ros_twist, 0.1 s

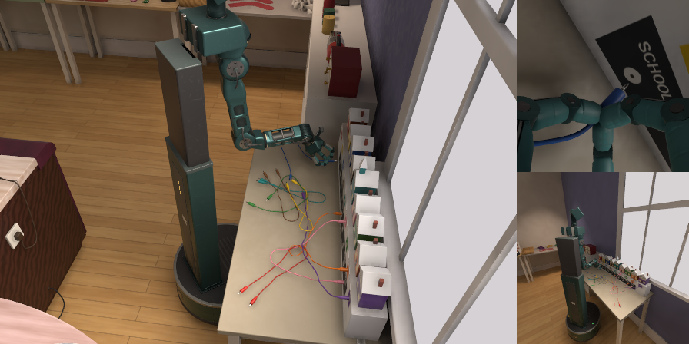R 511 -102 52, 55 -39 -74, -21 -92 34, 1, tips 0 -10 138, 5 3 135, -9 5 138. Base. Camera -496 -1215 1309, 37 64 -67, 88 -48 2

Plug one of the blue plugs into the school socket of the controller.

twist: {linear: {x: 0.022, y: -0.005, z: -0.001}, angular: {x: 0.09, y: 0.09, z: -0.05}}
gripper: {position: 0.000}
thumb: {thumb_x: 0.000, thumb_y: 0.000, thumb_z: 0.000}
index: {index_x: 0.000, index_y: 0.000, index_z: 0.000}
middle: {middle_x: 0.000, middle_y: 0.000, middle_z: 0.000}
cmd_vel: {linear: {x: 0.000, y: 0.000}, angular: {z: 0.00}}
